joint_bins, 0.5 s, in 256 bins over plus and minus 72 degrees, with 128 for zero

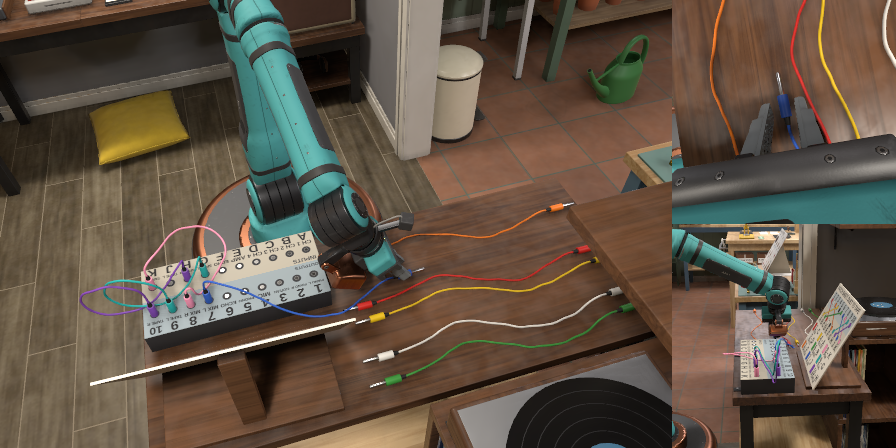R joints -26 -6 124 36 64 80, 462 324 836, -18 50 -85, 94 33 0, 26. Camera 1148 280 1726, -67 -7 -74, -5 100 -6

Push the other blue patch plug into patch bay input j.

128 129 130 129 126 126 60
